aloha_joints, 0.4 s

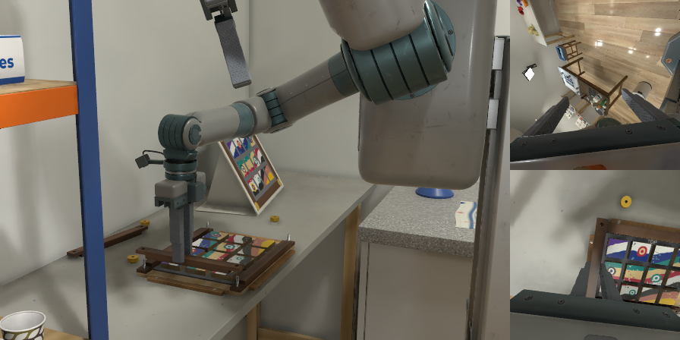R joints 60 36 -81 113 65 -91 -96, 510 -149 65, 0 0 -100, -15 -99 0, 23. L joints 157 16 -134 132 150 -99 75, 274 262 519, -42 65 -64, -1 -70 -71, 128. Torso joints 876. Base. Camera 35 999 539, 26 -94 -23, -96 -27 1
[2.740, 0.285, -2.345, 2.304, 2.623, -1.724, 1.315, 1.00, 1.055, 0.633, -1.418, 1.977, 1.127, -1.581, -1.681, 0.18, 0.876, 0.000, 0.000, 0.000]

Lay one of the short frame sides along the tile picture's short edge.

[2.740, 0.285, -2.345, 2.305, 2.623, -1.723, 1.315, 1.00, 1.037, 0.631, -1.428, 1.958, 1.106, -1.560, -1.692, 0.00, 0.876, 0.000, 0.000, 0.000]
